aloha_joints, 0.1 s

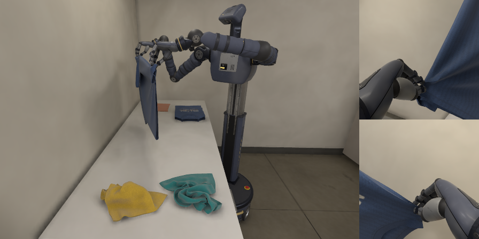R joints -6 50 70 130 43 -91 13, 343 -607 1372, 46 -34 -82, 66 -48 57, 0, tips 12 37 124, 22 52 126, 3 52 128, -12 47 122, -27 49 109. L joints 98 11 -84 63 101 -33 -29, 694 -126 1372, 47 -33 -82, -21 86 -47, 0, tips 17 -39 125, 22 -54 127, 2 -51 126, -13 -47 122, -28 -49 110. Torso joints 885. Base. Camera 1410 540 1487, -75 -54 -38, -59 81 0
[1.706, 0.187, -1.460, 1.101, 1.760, -0.567, -0.502, 0.00, 0.017, -0.039, 0.125, 0.022, -0.054, 0.127, 0.002, -0.051, 0.126, -0.013, -0.047, 0.122, -0.028, -0.049, 0.110, -0.111, 0.864, 1.215, 2.264, 0.746, -1.580, 0.236, 0.00, 0.012, 0.037, 0.124, 0.022, 0.052, 0.126, 0.003, 0.052, 0.128, -0.012, 0.047, 0.122, -0.027, 0.049, 0.109, 0.885, 0.000, 0.000, 0.000]

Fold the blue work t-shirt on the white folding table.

[1.705, 0.193, -1.460, 1.107, 1.759, -0.567, -0.502, 0.00, 0.022, -0.085, 0.096, 0.018, -0.024, 0.111, 0.005, -0.037, 0.118, -0.012, -0.047, 0.122, -0.028, -0.049, 0.110, -0.110, 0.867, 1.211, 2.263, 0.743, -1.579, 0.239, 0.00, 0.021, 0.082, 0.097, 0.018, 0.027, 0.112, 0.006, 0.034, 0.117, -0.012, 0.047, 0.122, -0.028, 0.049, 0.109, 0.885, 0.000, 0.000, 0.000]
